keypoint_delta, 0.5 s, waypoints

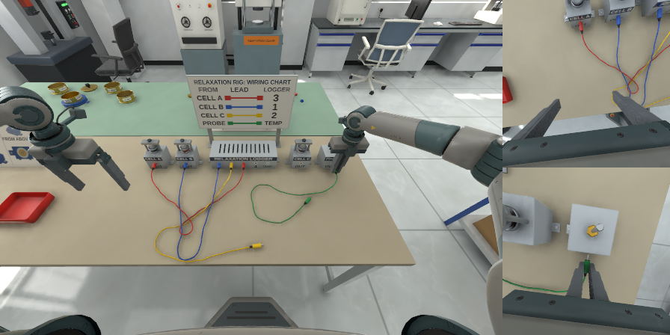R 368 621 530, 1 100 0, 100 -1 0, 12. L -448 461 330, 0 100 0, 100 0 0, 128. Base. Head 0 49. Camera 1488, 0 75 66, 100 0 0

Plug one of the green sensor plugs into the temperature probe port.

R498500509512500500488500501 L500500500 B500500500
